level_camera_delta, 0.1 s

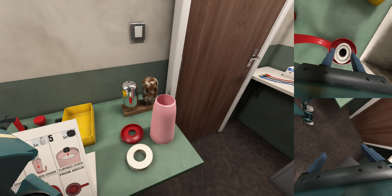R 507 211 110, -10 93 35, 4 -35 94, 110. L -579 498 297, 11 99 7, 53 0 -85, 50. Base. Head 24 36. Camera 563, 0 59 80, 100 0 0

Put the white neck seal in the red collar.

R500500500 L500508500500500500499 B500500500
